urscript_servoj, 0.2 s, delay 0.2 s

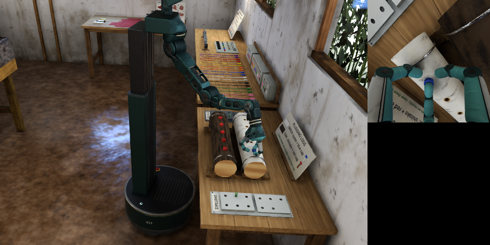R joints 31 48 58 -17 -69 -153, 585 -334 135, 2 0 -100, -55 83 -1, 26, tips 0 -23 136, 19 11 136, -17 10 131. Torso joints 692. Base. Camera 475 -1667 1063, -16 84 -51, 98 22 5
servoj([0.5377, 0.8425, 1.0060, -0.2964, -1.2032, -2.6769])
rq_move(210)
set_thumb([0.000, -0.023, 0.136])
set_index([0.019, 0.011, 0.136])
set_middle([-0.017, 0.010, 0.131])
set_torso([0.692])
set_base([0.000, 0.000, 0.0000])

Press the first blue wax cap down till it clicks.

servoj([0.5367, 0.8478, 0.9233, -0.3104, -1.1430, -2.6550])
rq_move(202)
set_thumb([0.000, -0.023, 0.135])
set_middle([-0.022, 0.013, 0.140])
set_base([0.000, 0.000, 0.0003])
